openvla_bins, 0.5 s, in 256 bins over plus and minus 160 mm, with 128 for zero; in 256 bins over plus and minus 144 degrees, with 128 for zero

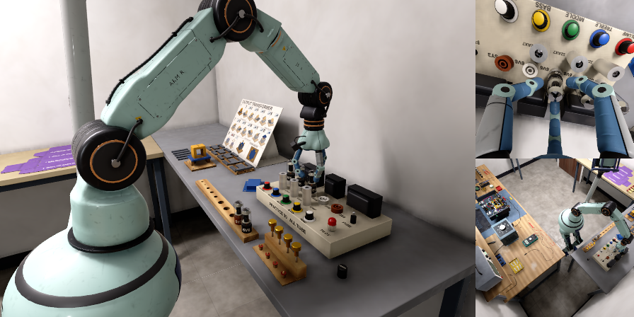R 238 50 909, 5 94 33, -17 -31 93, 43, tips 0 -29 147, 26 15 147, -26 15 147. Base. Camera 493, -5 -94 -33

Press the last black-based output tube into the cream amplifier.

91 105 97 128 127 128 82 128 128 128 128 128 128 128 128 128 128 128 128
